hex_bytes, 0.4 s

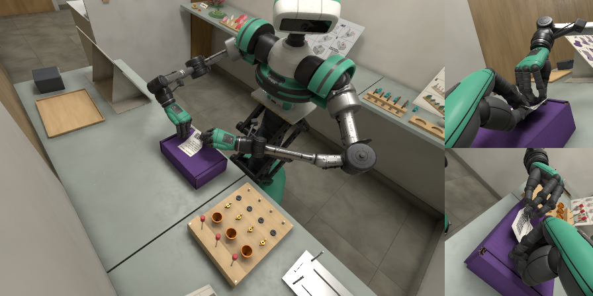R -87 674 699, 10 99 -10, 78 -14 -61, 0, tips 12 43 119, 22 47 125, 3 48 123, -12 51 122, -28 53 109. L -2 647 652, -66 63 41, 74 66 16, 0, tips 13 -42 123, 23 -49 125, 6 -53 125, -10 -43 56, -22 -42 51. Base. Camera 1574, 8 73 68, 99 -11 0

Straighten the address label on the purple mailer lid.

800800800800800800FFF8077F47FB8008008008008008008008008008008008008148328237A6799860FFF80D80A80480080080080280C7FC800800800800800800800800800
